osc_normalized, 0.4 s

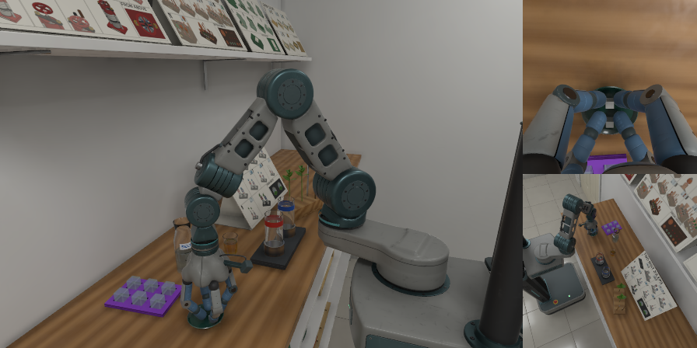R 484 136 30, -1 0 -100, 71 70 0, 21, tips 0 -20 157, 20 0 157, 0 20 157, -20 0 157. Base. Camera 148 696 564, 32 -90 -31, -94 -33 -2

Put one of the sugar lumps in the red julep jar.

[-0.001, -0.005, -0.035, 0.000, 0.000, 0.000, 0.73, 0.000, 0.000, 0.000, 0.000, 0.000, 0.000, 0.000, 0.000, 0.000, 0.000, 0.000, 0.000, 0.000, 0.000, 0.000]
